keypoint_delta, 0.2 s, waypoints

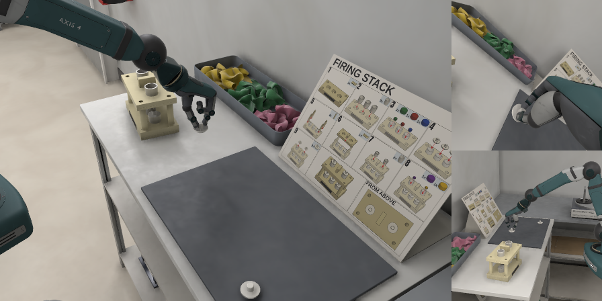R -63 558 893, 1 100 0, 91 0 42, 1, tips 15 35 124, 16 58 125, 7 45 63. Base. Camera 688, 0 59 81, 100 0 0

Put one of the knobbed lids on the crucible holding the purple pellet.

R468486549503500503493500502t501509497i501492497m500500500 B500500500
